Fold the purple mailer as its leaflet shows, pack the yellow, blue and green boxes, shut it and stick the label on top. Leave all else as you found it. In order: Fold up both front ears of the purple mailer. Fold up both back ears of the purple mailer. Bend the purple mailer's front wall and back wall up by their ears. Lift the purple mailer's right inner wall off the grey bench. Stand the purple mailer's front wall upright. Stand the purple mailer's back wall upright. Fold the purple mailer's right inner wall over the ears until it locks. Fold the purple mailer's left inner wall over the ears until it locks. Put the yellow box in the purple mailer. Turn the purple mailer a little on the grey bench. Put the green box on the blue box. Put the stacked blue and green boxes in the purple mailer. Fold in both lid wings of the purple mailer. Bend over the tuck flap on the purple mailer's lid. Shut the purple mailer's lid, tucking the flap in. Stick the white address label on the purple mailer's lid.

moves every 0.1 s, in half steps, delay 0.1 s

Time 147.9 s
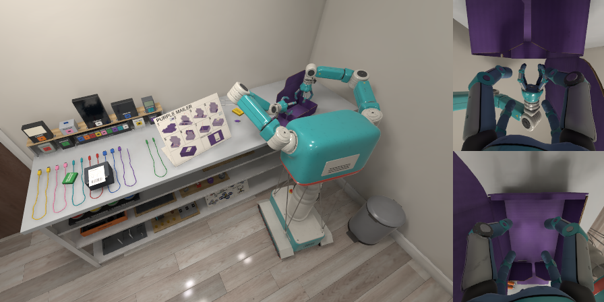C546 R635712589500600500489500401070t500458623i542500623m500541623r458500623e704661564 L606705560575524561442568544071t500543623i542500623m500458623r457500623e515648500

hold
R502500499 L500498496499500503500t500495500i496500500m500504500r504500500
R501514497 L489500488490500512500t500488500i488500500m500512500r512500500
R501532497 L477504476480500523500t500488500m500512500r512500500
R499552498 L462510465472500534500t500487500i488500500m500512500r512500500
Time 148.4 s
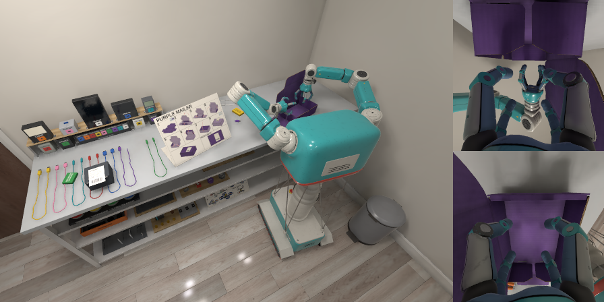C546 R635714589500600500489500401070t500458623i542500623m500541623r458500623e704662564 L605706559574529560440568542064t500538624i539500623m500461623r460500623e516645499

R499564498 L453518456464502545500t500494500i495500500m500506500r506500500
R499566498498500501500 L451522456460502549500t500495500i495500500m500506500r505500500
R501558497 L451526457460500549500t500497499i496500499m500504499r504500499
R501548497 L448526459460500549500t500490496i486500495m500514495r514500495e559444484
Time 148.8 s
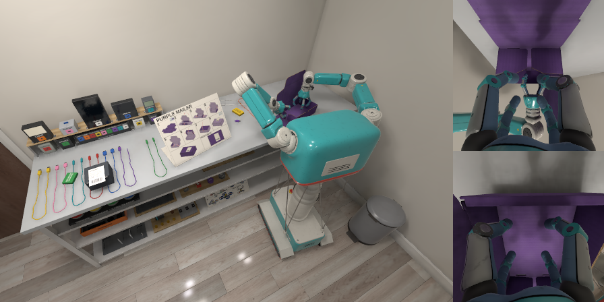C546 R635727589500600500489500401070t500458623i542500623m500541623r458500623e704669566 L595711550560564548421554527042t500527624i529500623m500472623r471500623e523627490

R499536498 L448526459460500549500t500497499i496500499m500504499r504500499e540470495
R499524498 L451528460460500549500t500493498i491500497m500510497r510500497e527490509
R502518499 L457526464464500545500t500505502i504500502m500495502r496500502e517506520
R502520499 L468520476474500533500i504500502r496500502e508510521
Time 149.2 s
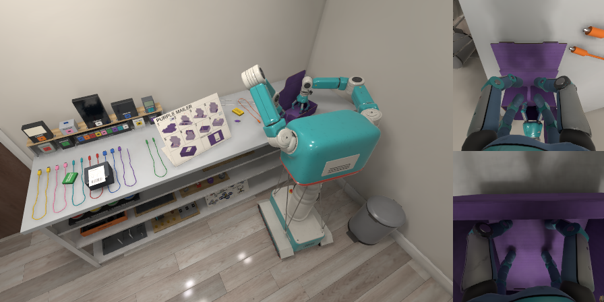C546 R635735589500600500488500401070t500458623i542500623m500541623r459500623e704673566 L583718541530592524405528514028t500521622i521500621m500480621r479500621e532619488

Rm500500501 L479512486485500519500e507508514
Ri499500501 L492504493492500511500e504504507
L499500498497500504500e501504502
Rr499500501 Le500502500
